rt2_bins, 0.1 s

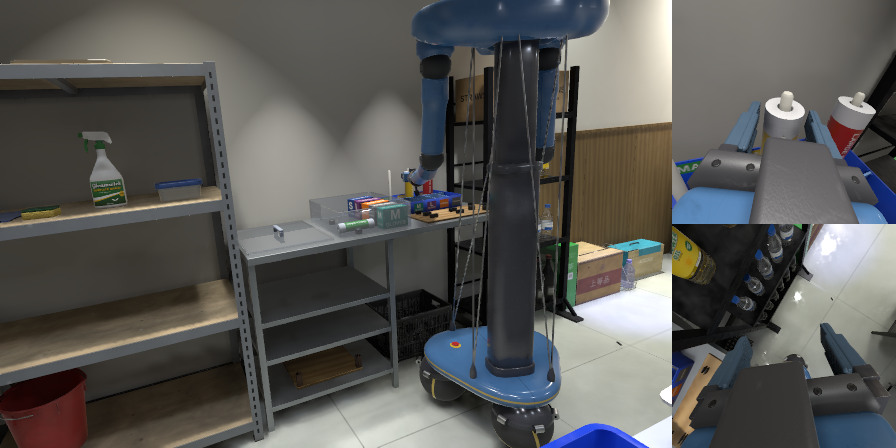R 433 -419 1055, 37 -21 -91, -50 -87 0, 94. L 687 181 978, 100 -6 0, -6 -100 -1, 62. Base. Camera -1512 728 1234, 97 -5 -22, -7 -99 -7

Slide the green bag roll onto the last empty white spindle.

0 128 128 128 128 128 128 0 128 128 128 128 128 128 86 128 128 128
